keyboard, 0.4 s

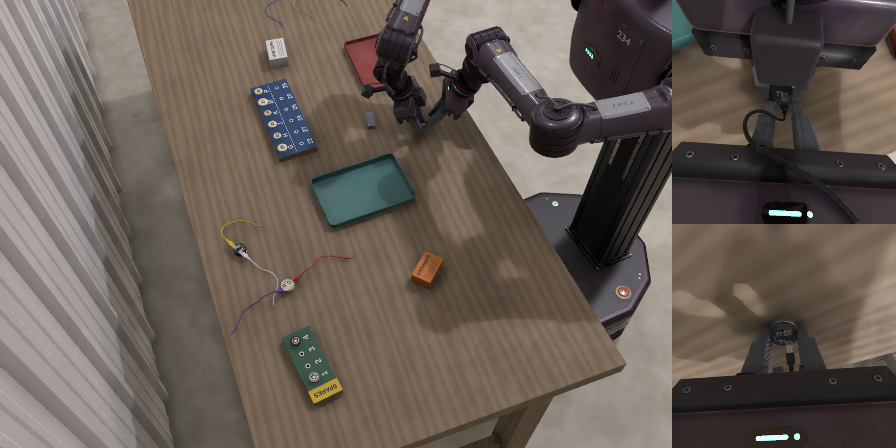R 153 1363 1230, 38 92 -4, 14 -1 99, 28. L 186 1335 1230, -47 88 7, 14 -1 99, 18. Base. Camera 1380, -4 82 56, 100 4 0

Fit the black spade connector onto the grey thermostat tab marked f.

R> x28 L> a2 r1 k1 l1 x18
